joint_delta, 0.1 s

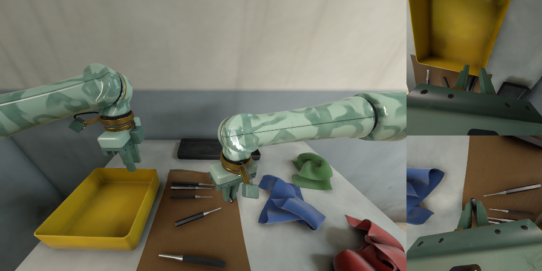R joints 128 25 -109 111 131 -89 85, 471 -75 890, 1 0 -100, -37 93 0, 12. L joints 119 43 -86 104 146 -125 16, 517 200 971, 0 0 -100, 100 0 0, 24. Torso joints 189. Base. Head 0 32. Camera 226 0 1243, 85 0 -52, 0 -100 0

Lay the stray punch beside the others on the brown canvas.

R487499513485502483439496 B500500500 E499500
